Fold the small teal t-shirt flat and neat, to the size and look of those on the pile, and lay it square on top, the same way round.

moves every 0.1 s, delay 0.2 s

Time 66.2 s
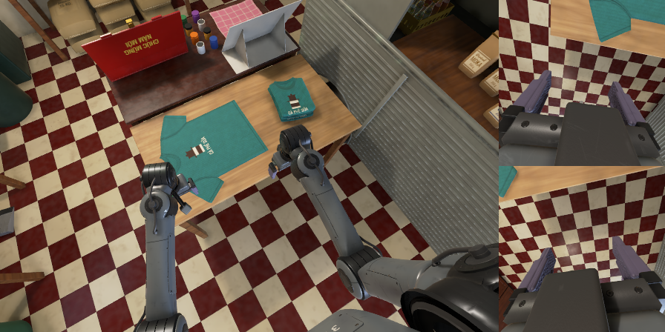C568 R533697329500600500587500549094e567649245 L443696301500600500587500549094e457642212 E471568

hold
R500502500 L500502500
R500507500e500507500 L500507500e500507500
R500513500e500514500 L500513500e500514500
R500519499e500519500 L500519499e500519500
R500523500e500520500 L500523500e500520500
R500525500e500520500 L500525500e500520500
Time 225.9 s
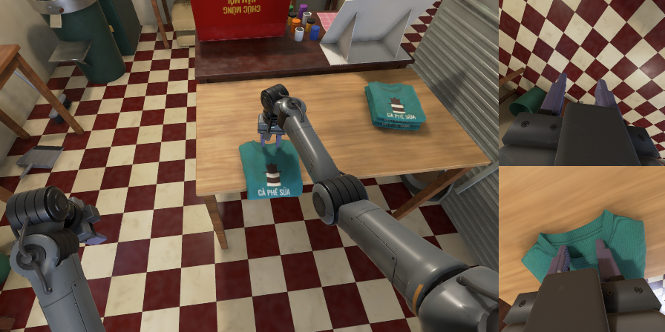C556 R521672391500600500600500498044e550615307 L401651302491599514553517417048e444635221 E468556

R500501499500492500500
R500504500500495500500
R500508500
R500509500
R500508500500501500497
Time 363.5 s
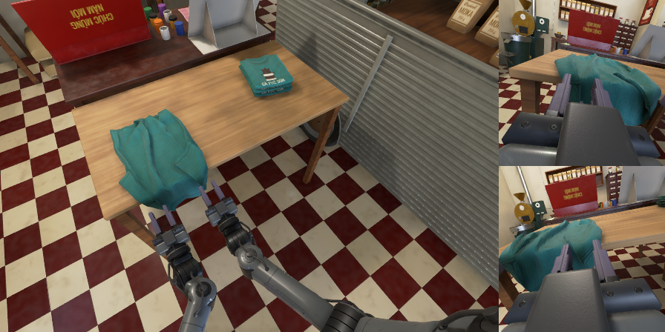C556 R464673349447483583585500553035e554650245 L428673326447482583585500553035e461647203 E468556

R500493500497500498500 L499493499498500498500
R501492500496500498500 L498492499497500498500
R501489500496500498500 L499489499496500498500
R501487501496500497497 L499486499495500497497
R501485501495500496500 L498484499495500496500
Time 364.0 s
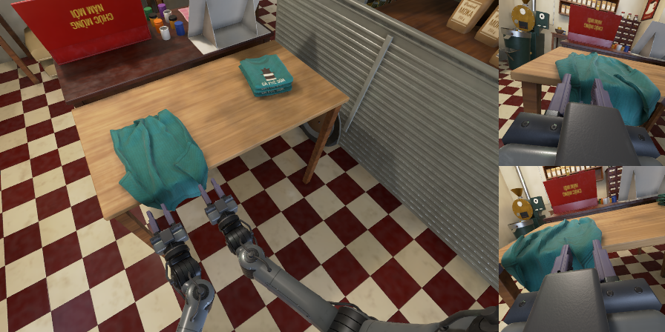C556 R465669349447489584585500553035e556651243 L427669326447489584584500553035e458648199 E468556

R501483500494500496500 L497483499494500496496
R500481500493500496496 L498482499493500496500
R500481501493500496500 L498481499493500496500
R501482501493500496500 L498481499493500496500
R501482501492500495496 L498482499493500495496
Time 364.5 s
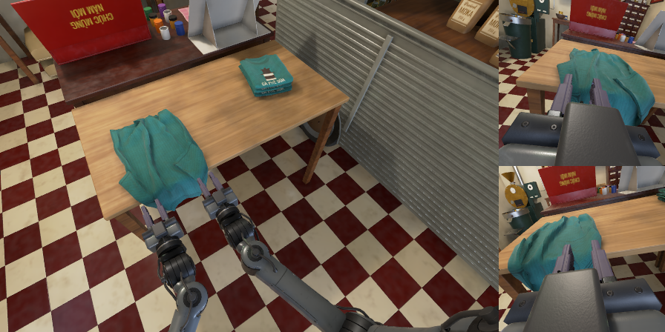C556 R465660350447503584585500553031e559651241 L426660325447503584584500553031e453649193 E468556

R501482502491500495500 L498483500492500495500
R500483503491500494500 L498483501491500494500
R499483504491500494500 L497482502490500494500
R499483504491500494495 L496483503490500494495e495496512
R498483505490500494500 L495484504491500494500
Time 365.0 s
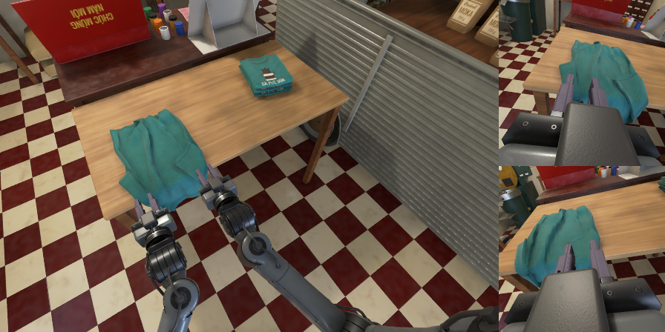C556 R465650351448523582584500554027e556651242 L425650325448523582585500553027e451648194 E468556

R497483506490500494500 L495483505491500494500
R496483507490500494500 L495483506490500494500
R497484508490500493495 L494483507490500494495
R496483509491500494500 L494483508490500494500
R495484509491500494500 L493484508490500494500
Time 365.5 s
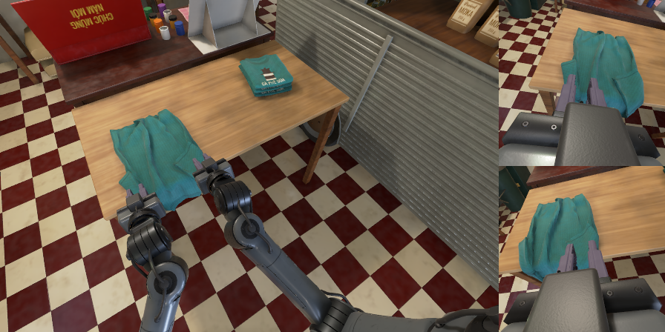C556 R464641354452544576584500554017e546648251 L423641328452543576585500553017e450645204 E468556

R494484510490500494500 L493484509490500494500
R494484511490500494495 L493484510490499494495
R494484512490500493500 L492484511491499494500
R494484513490500493500 L492484511491500493500
R495484513490500494500 L492484511490500494500
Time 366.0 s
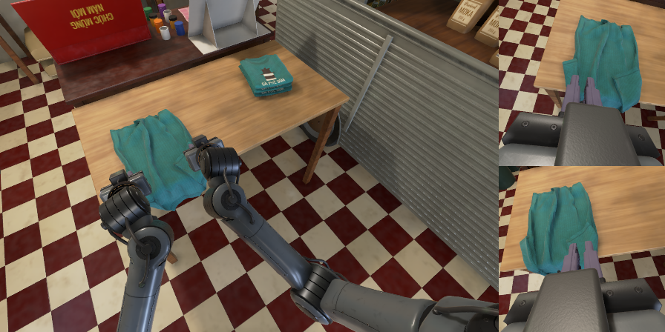C556 R461632360458562566584500554012e537640270 L419632333458562566584500554012e445635220 E468556

R494485512491500494497 L492485511491500494497
R494487511492501495500 L493487510492500495500
R495488510493500496500 L494488509493500496500
R496491508494500496500 L495490508494500496500
R496493507495500497500 L495493507495500497500
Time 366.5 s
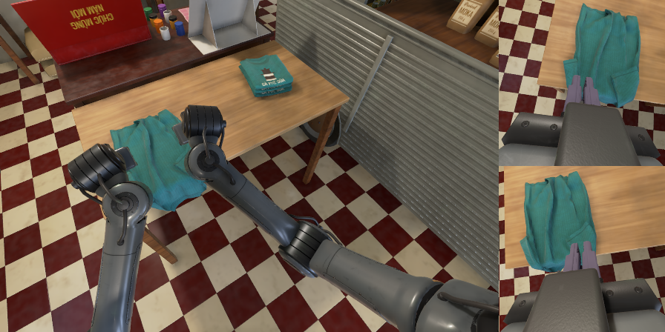C556 R458624366465576555584500553008e531626286 L414624339465576555584500553008e442623234 E468556

R497494505496500498500 L497495505496500498500
R498496503497500498503 L498496503498500498500
R499498501499500499503 L499498501499500499500
R500500500500500500503
R500500500500500500503
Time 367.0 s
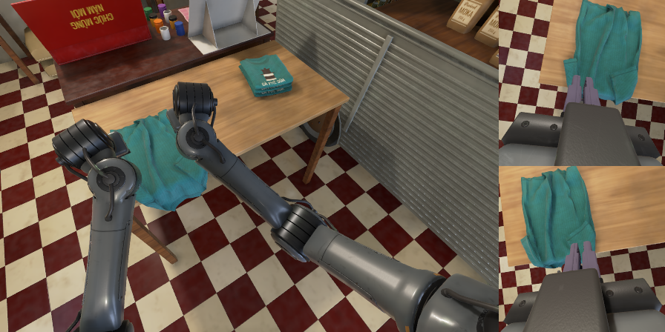C556 R456621369469581550585500553008e527620291 L413621342469581550585500553008e442617239 E468556

R500500500500500500497 L500500500
hold
hold
hold
hold
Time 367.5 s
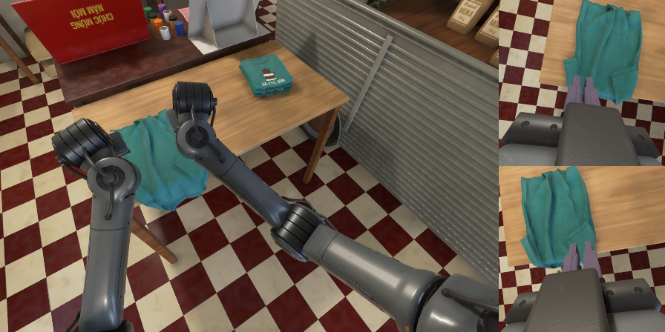C556 R456621369469581550585500553006e527620291 L413621342468581550584500554008e442616239 E468556

hold
B503500500
B514500500
B528500500
B541500500
B551500500
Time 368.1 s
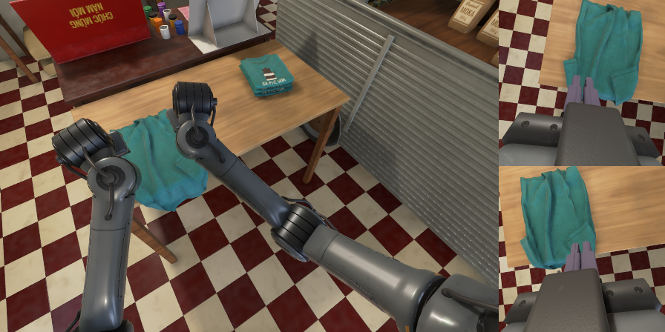C556 R456621368469581549585500553006e527620291 L413621341469581549584500554008e442616239 E468556

B556500500
B558500501
B556500501
B549500500
B539500500
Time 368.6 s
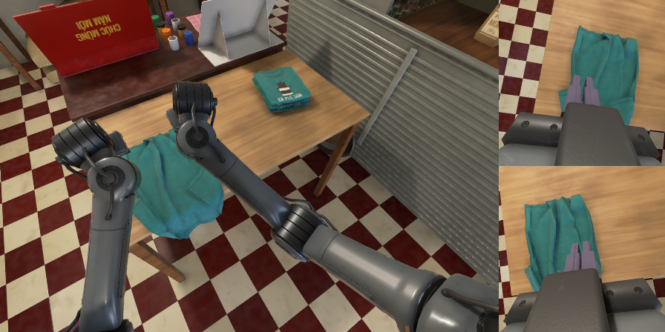C556 R456621369469581550585500553006e527620290 L413621342468581550584500554008e442617239 E468556

B527500500
B512500500
hold
hold
hold
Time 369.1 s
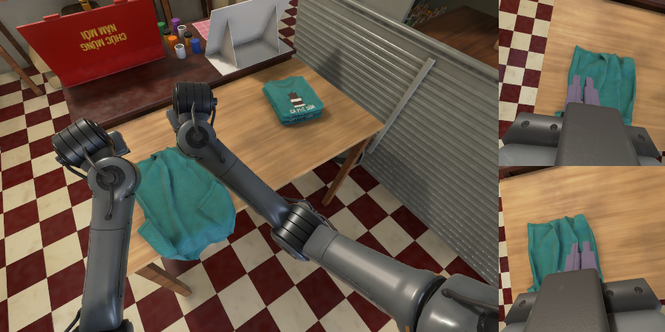C556 R456621369469581550585500553006e527620290 L413621342468581550584500554008e442617239 E468556

hold
hold
hold
hold
hold
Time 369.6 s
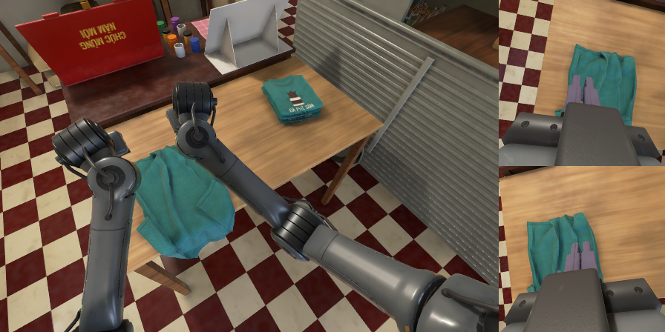C556 R456621369469581550585500553006e527620291 L413621342468581550584500554008e442617239 E468556

hold
R500501500 L500501500
R500506500e500505500 L500506500e500505500
R500513500e500513500 L500513500e500513500
R500520500e500519500 L500520500e500519500
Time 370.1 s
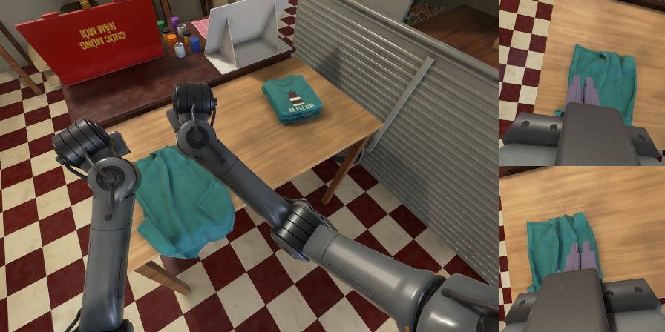C556 R456621369469581550585500553006e527620290 L413621342468581550584500554008e442617239 E468556

R500524500e500522498 L500525500e501523499
R500524500e500522498 L500524500e501522499
R500522500e500521499 L500521500e501521500
R500519500e500520500 L500518500e500520500
R500519500e500520501 L500519500e499519500
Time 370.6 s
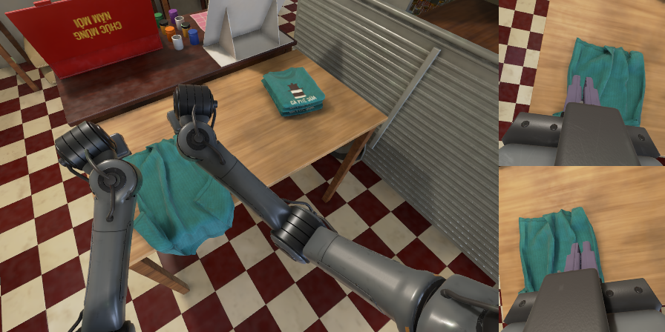C556 R456623369469581550585500553006e527621290 L413623342469581550584500554008e443617238 E468556

R500519500e500520501 L500519500e500520500
R500520500e500520500 L500520500e500520500
R500517500e500518501 L500516500e499518501
R500510500e500514503 L500510500e498513502
hold
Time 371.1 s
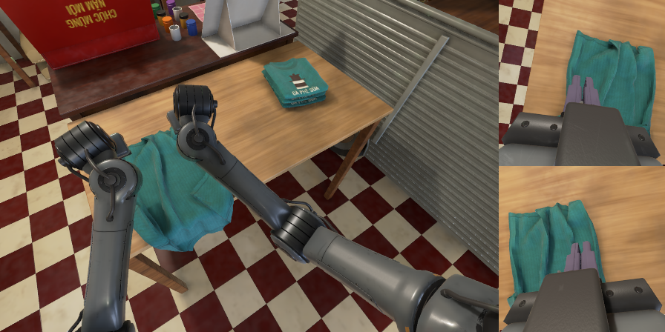C556 R456622369469581550585500553006e527620290 L413622342469581550584500554008e442617238 E468556

hold
hold
hold
hold
R498503503 L498503503
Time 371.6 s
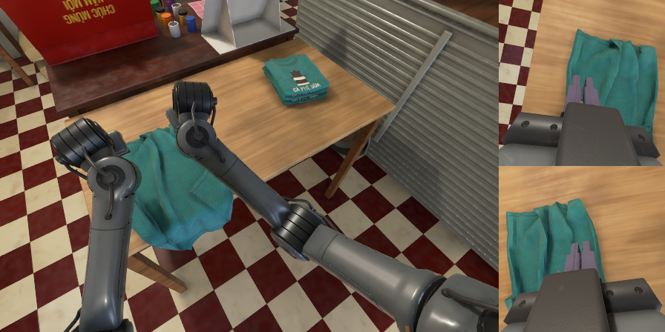C556 R456621369469581550585500553006e527620291 L413621342468581550584500554008e442616239 E468556

R495506508 L496506508
R492509513 L494509512
R490512516 L493511515
R489515518 L492514518
R488516520500500500500 L491517520500500500503
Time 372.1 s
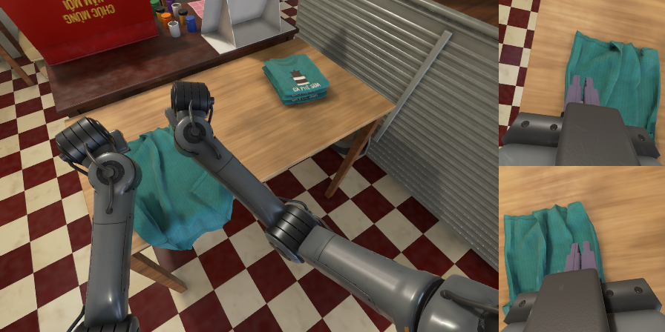C556 R453625374469581549585500553006e523618289 L410625346469581549584500554008e446614241 E468556

R488517519 L491518519499500500503
R488517517500500500500 L492517517500500500503
R490518515 L493517515500500500497
R492517513 L494518512
R494517510500500500500 L496517510500500499500
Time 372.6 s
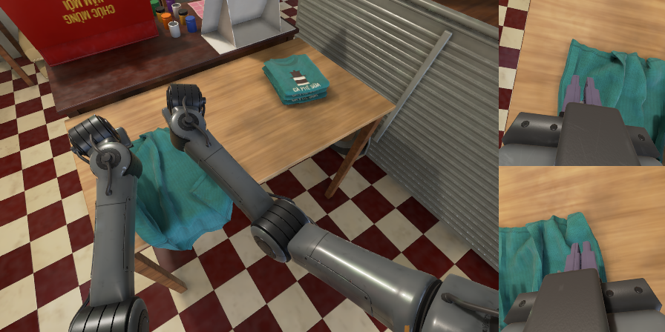C556 R446634384469582549584500554006e516610289 L406635356469582549584500554011e449607247 E468556

R495517508 L497517508
R497517506 L497516506
R498516504500500500500 L497517503
R499517502 L498517502
R498517502 L498516502
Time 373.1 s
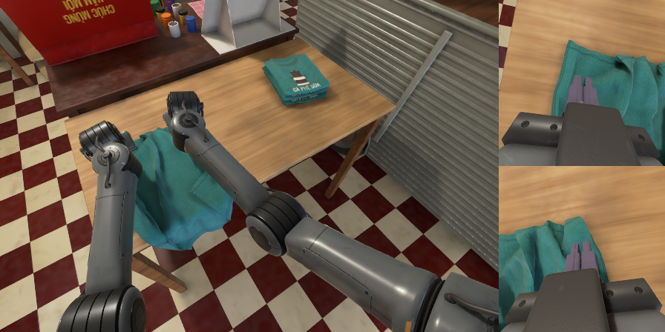C556 R444644388469582549584500554006e514606291 L404644360470582548584500554005e449602249 E468556

R499515501 L499514502
R500511501 L499512501
R500508501 L500509500
R500506501499500500497 L500505500
R501503501 L498503500
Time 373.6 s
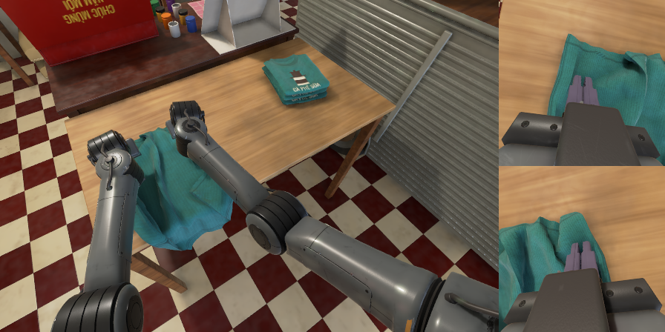C556 R443651389469582549584500554006e514606291 L403651361469582549584500554005e448601250 E468556

R502502502500500499500 L497502499
R504502502500500499509 L495502497
R505502503 L493502496
R505502504 L492502495
R505502505 L492502495
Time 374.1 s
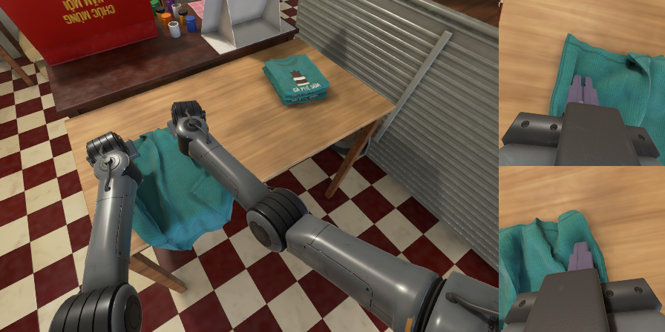C556 R444652390469582548584500554002e515605292 L401651361469582549584500554005e447601249 E468556

R506502504 L492502495
R506502504 L492502496
R506502505 L492502496
R506502505 L491502496
R506502504 L492502495
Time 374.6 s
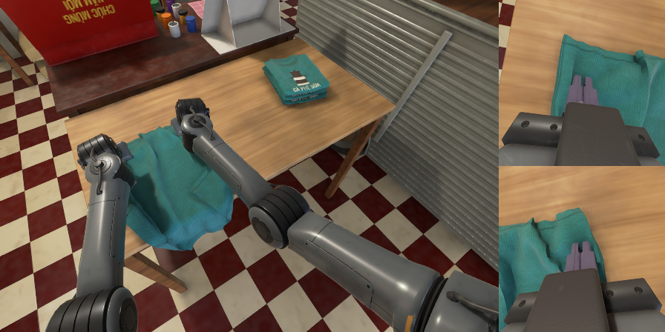C556 R447652393469582548584500554005e516605294 L397651359470582549584500554005e445602248 E468556

R505502504 L492502495
R505502503 L494502496
R504502502 L496502497
hold
hold
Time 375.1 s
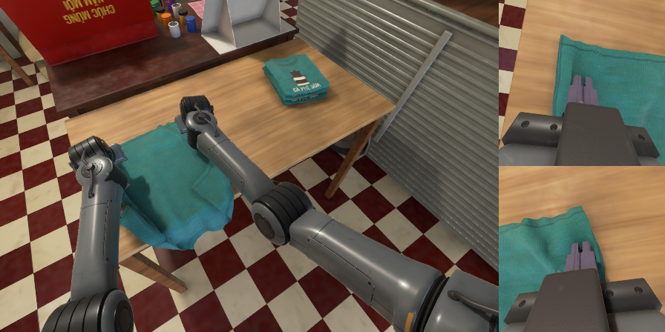C556 R449652395469582548584500554005e517604295 L393651358469582549584500554005e444603247 E468556

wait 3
R501498499 L500499499
R501494499 L500495498
R501488499 L500488498
R502483498 L501483497
R503483496 L503483496
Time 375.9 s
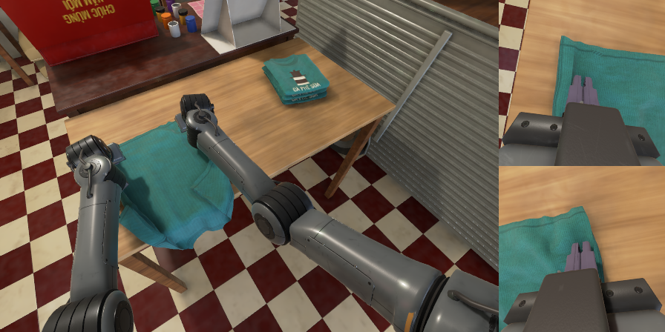C556 R449649395470582548584500554005e517605295 L393649357469582549584500554005e444603247 E468556

R505486494500501500506 L504486494499501500500
R507491491499502500500 L506491492499502500500
R510496489499502499512 L508496490499502499500
R515498486499503499500 L511499487498503499500
R519499482498503499518 L515498485498503499500
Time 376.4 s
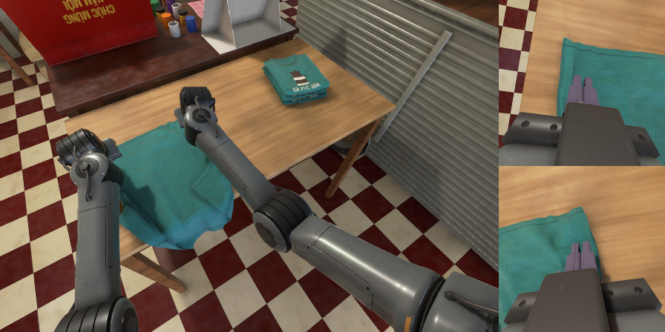C556 R453642391471583548586500552005e518610292 L396642353471583548586500552005e445609245 E468556

R523499478498503499500 L519499482498503499500
R526499475498503499506 L521499480498503499500
R530500471498503499500 L524499478498503499500
R534500468498503499505 L527499477498503499500
R537500465498503499500 L530500474498503499500
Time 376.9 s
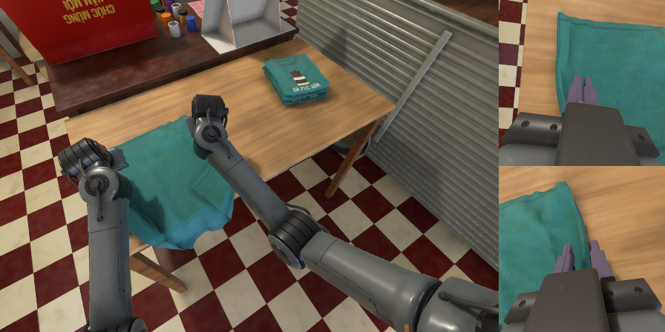C556 R466641378475584547589500546029e529625287 L407641343475585547589500546005e448621237 E468556

R539500463498503499504 L532501473498503499500
R538501464498503499500 L530501474499503499500
R532501469498502499500 L526500478499502499500
R519501483499501499500 L515500487
R506500496e508502499
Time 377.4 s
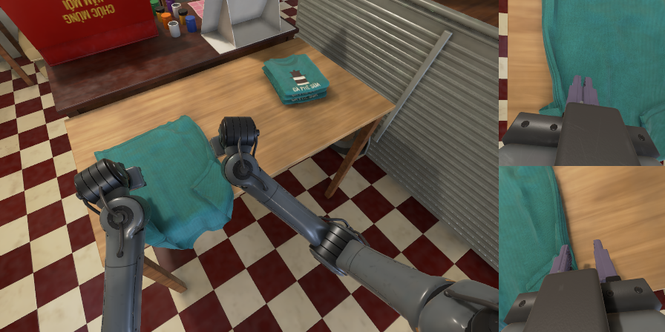C556 R486641358478586546591500542038e555636287 L423641329479586546591500541005e446632225 E468556

Re500503495
Re498505492
R504501497499501500503e502506492 L503501498
R510501491e510506493 L508501493499501500500
R512500490e513504495 L509500492
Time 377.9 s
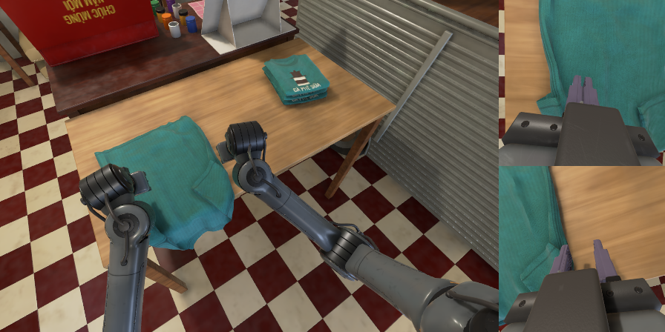C556 R488641357479587546591500541038e557638284 L425641328479586546591500541005e446632224 E468556

R507500494e508502498 L505500495
R501500498500500499500e502501500
hold
L499499501
hold
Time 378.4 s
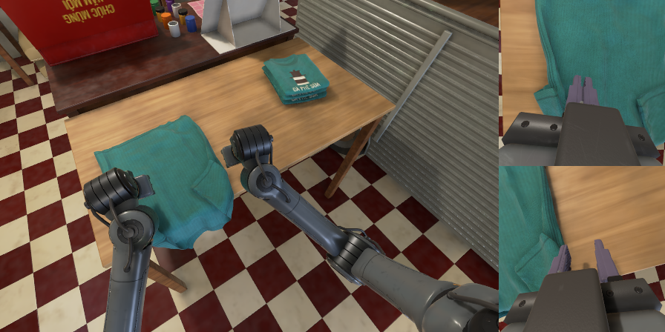C556 R491641354480587546591500541041e561640283 L427641325480587546591500541005e445633223 E468556

hold
hold
hold
R499499501 L500498500
R500493500e499493500 L500493500e501493501
R500485500e500485499 L500486500e501484500
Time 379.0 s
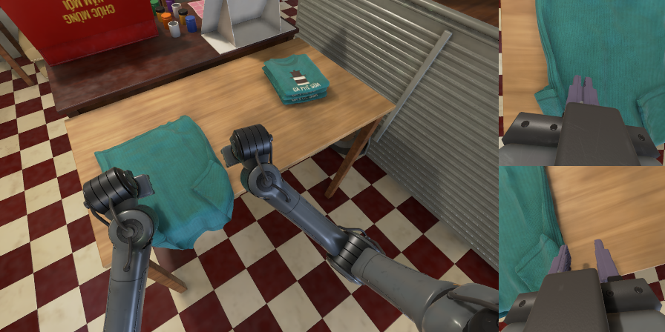C556 R491641354480587546591500541041e561640283 L427641325480587545591500541005e445633223 E468556

R500479501e500479500 L500479501e501479500
R500475500e500477502 L500475500e499477501
R500474500e500477503 L500474500e498477502
R500479500e500479501 L500478500e500479501
R500481500e500480499 L500481500e501480500
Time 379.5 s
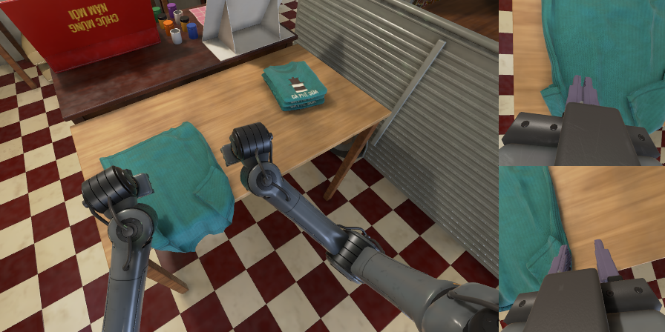C556 R491639354480587546591500541041e561639284 L427639326480587546591500541005e444633224 E468556

R500480499e500480500 L500480499e501480500
R500480500e500480500 L500480500e500480500
R500482500e500481499 L500482500e501481500
R500486500e500482496 L500486500e503482498
Re500489497 L500494500e503490498
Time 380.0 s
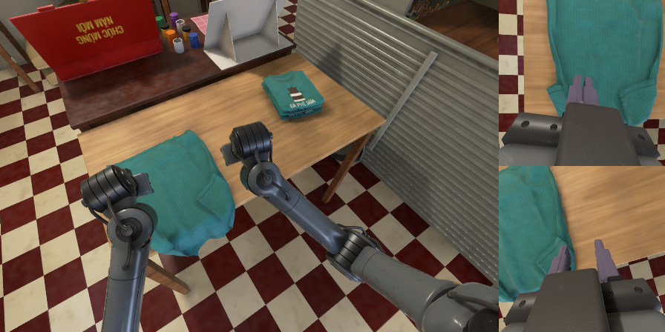C556 R491640354480587546591500541041e561639283 L427640326480587546591500541005e444633223 E468556

R500499500 Le502497500
hold
R500498500
hold
hold
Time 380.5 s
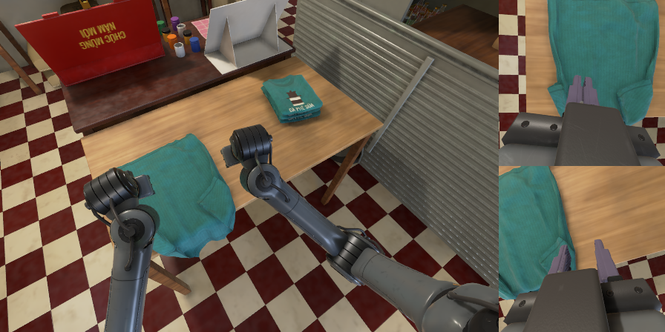C556 R491641354480587546591500541041e561640283 L427642326480587546591500541005e445633223 E468556

B492500506
B478501518
B464501530
B455501537
B454501537
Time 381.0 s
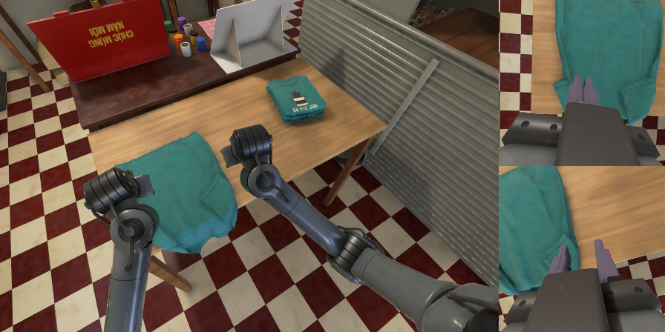C556 R491641354480587546591500541041e561640282 L427641326480587546591500541005e445633223 E468556

B463502531
L500498503 B478502519
hold
hold
hold
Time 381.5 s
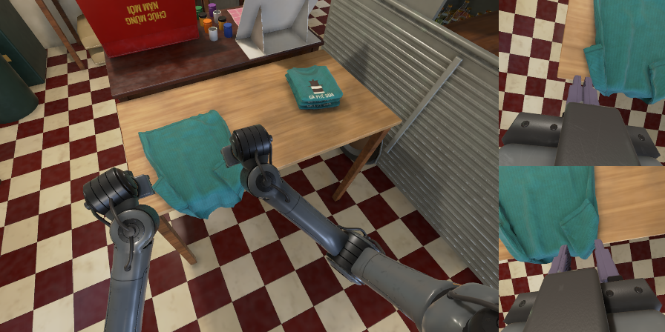C556 R491642353480587545591500541041e561639283 L427642325480587545591500541005e445633223 E468556

hold
hold
hold
hold
hold
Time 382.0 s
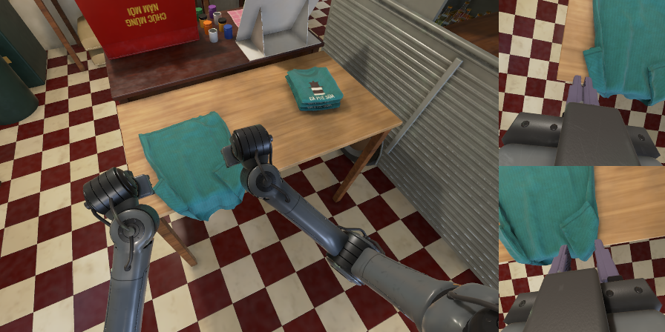C556 R491641354480587546591500541041e561640283 L427641325480587545591500541005e445633223 E468556

hold
R499503500499499500500
R497505501498498500500
R494508502498497499500
R493511503497496499497
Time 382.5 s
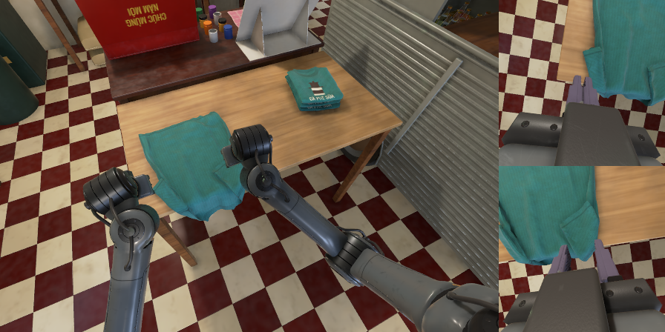C556 R490642354479587544591500542041e559640282 L427641326480587545591500541005e445633223 E468556

R492514504496495499500
R491516504495495498500
R490517504495495498500
R490517505495494498500
R490517504495494499500
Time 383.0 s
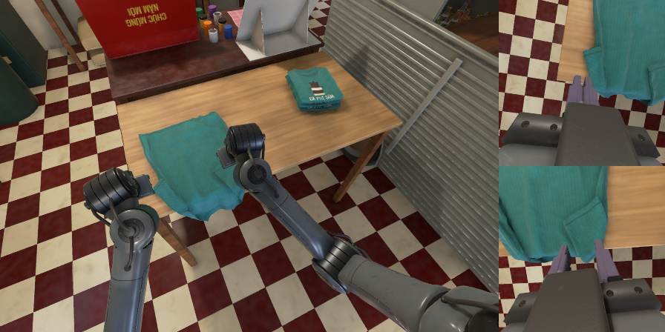C556 R486650356478591535586501550038e550640278 L427641326480587545591500541005e445633223 E468556

R490516504495494499500
R490516504496494498500
R490516504496495498500
R491516504495495499497
R491516504495494499500
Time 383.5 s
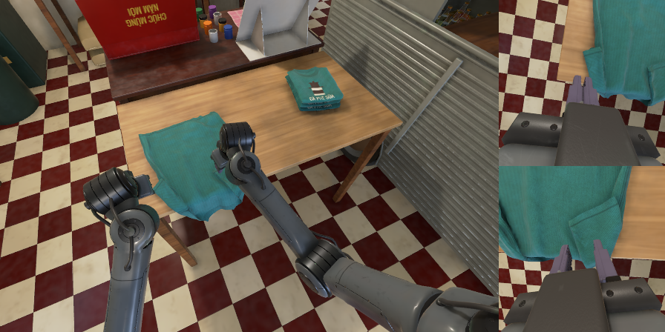C556 R480660358478595524580504560038e540637277 L427641326480587546591500541005e445633223 E468556

R490517504495494498500
R490516504495494498500
R492514504496495499500
R493512503497496499500
R495509502498497499500
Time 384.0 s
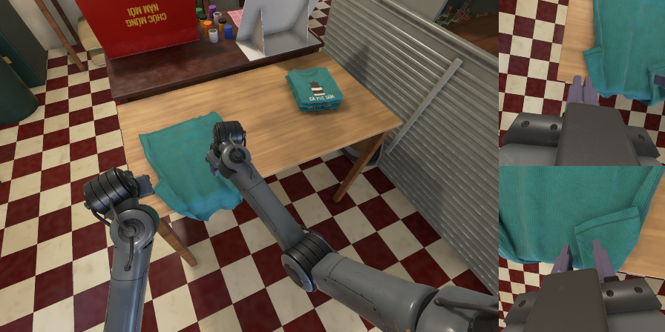C556 R475669361479597512573508568035e532632279 L427641326480587546591500541005e445633223 E468556

R497506501498498500500
hold
hold
R500500500
hold
hold
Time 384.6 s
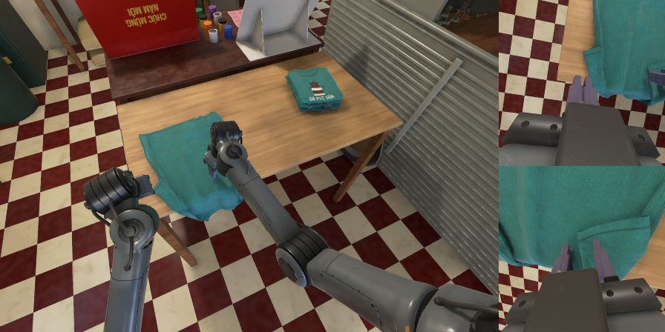C556 R473672361479597508571510570035e530630280 L427641326480587545591500541005e445633223 E468556

R500503500
R500506500
R500508500
R500508500
R500508500
R500507500500500500494
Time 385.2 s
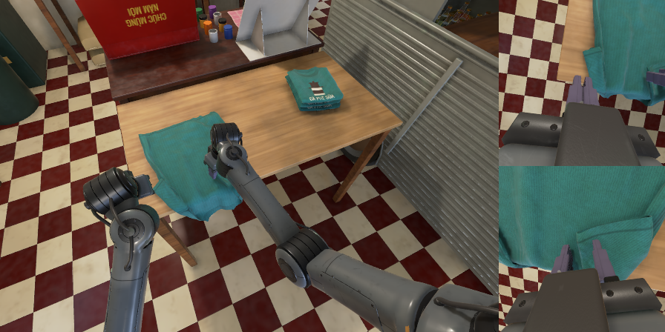C556 R473675361479597508571510570035e530630280 L427641326480587545591500541005e445633223 E468556

R501504501
R502502502500500500490
R503501502
R503500502500500500490
R502500502
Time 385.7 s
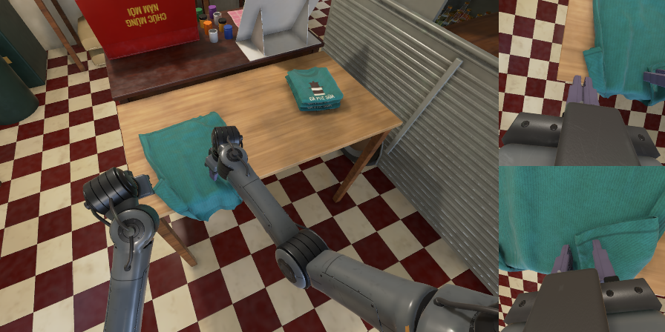C556 R473677362479597508571510570025e530630280 L427641326480587546591500541005e445633223 E468556

R502500502500500500493
R502500502
R502500502500500500494
R502500502500500500494
R503500503
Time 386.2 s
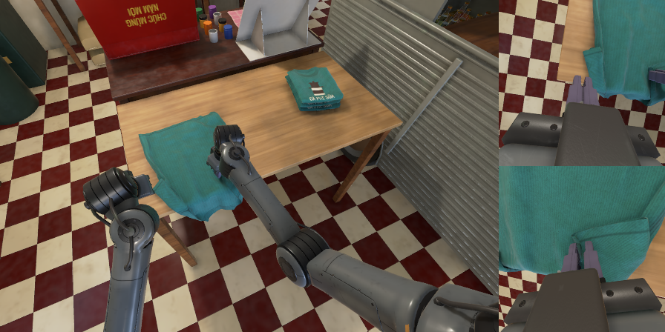C556 R475677363479597508571510570006e531630281 L427641326480587545591500541005e445633223 E468556

R502500502500500500495
hold
hold
hold
hold
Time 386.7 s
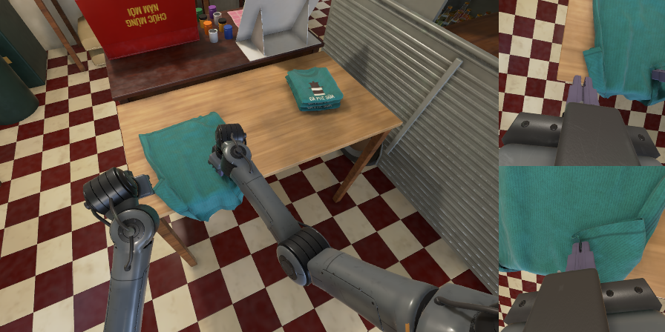C556 R476677364479597508571510570003e531630281 L427641326480587545591500541005e445633223 E468556

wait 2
R501497500501500500500
R501494500502501500500
R502491499503503501500
R502489499504503502500
R502488500505503501500
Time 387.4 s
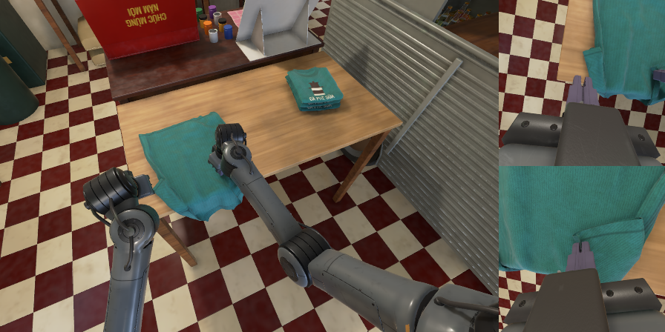C556 R476674364478597511572508568003e532632280 L427641326480587546591500541005e445633223 E468556

R502487500505503501500
R502487500505503502500
R502488499504503502500
R502490499504503501500
R501493500503502500500
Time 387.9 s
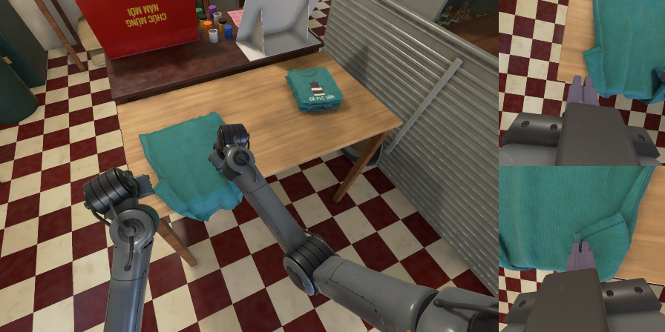C556 R477667363476595521576504565003e535635277 L427641326480587545591500541005e445633223 E468556

R501497500
hold
hold
hold
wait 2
R501496499501501501500 L499500500
